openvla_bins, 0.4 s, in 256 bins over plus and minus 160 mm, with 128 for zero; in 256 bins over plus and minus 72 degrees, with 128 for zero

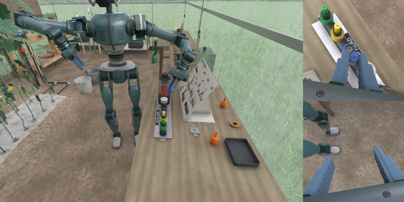R -420 -212 935, 42 68 60, 29 53 -80, 66. L 111 -71 903, -48 87 8, -65 -42 63, 15. Base. Camera 648, -1 -83 -56

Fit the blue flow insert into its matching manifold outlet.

128 128 128 128 128 128 152 122 168 147 128 128 128 18 128 128 128
